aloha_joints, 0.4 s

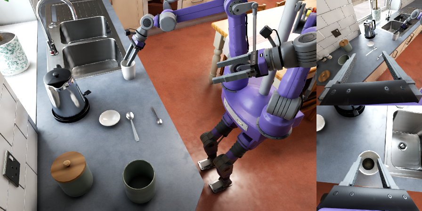R joints 25 10 100 21 55 146, 538 -373 112, 54 2 -84, 3 -100 0, 48. L joints 36 -27 62 65 73 88, 356 185 399, 69 -52 -50, -63 -77 -7, 80. Torso joints 287. Camera 722 641 839, -23 -64 -73, -94 34 -1
[0.632, -0.464, 1.080, 1.140, 1.268, 1.542, 1.00, 0.441, 0.171, 1.748, 0.371, 0.954, 2.549, 0.61, 0.287]

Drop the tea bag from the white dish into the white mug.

[0.635, -0.465, 1.080, 1.140, 1.270, 1.541, 1.00, 0.437, 0.157, 1.721, 0.373, 0.960, 2.525, 0.61, 0.287]
